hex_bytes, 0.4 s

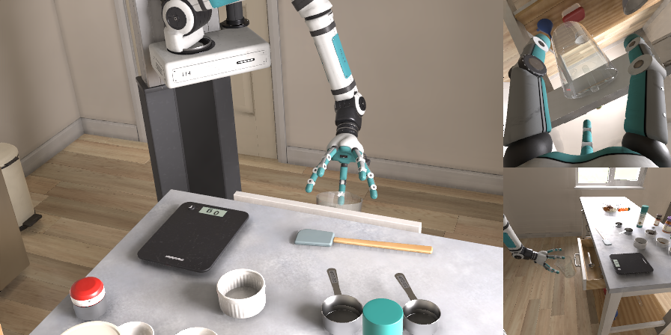R 160 953 1524, -20 53 -83, -4 -85 -53, 158, tips 0 -90 147, 86 -28 147, 53 73 147, -53 73 147, -86 -28 147. Camera 1004, -4 50 87, 100 8 0

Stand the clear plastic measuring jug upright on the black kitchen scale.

7F77E78FF8057CD81A000800800800800800800800800800800800800800800800
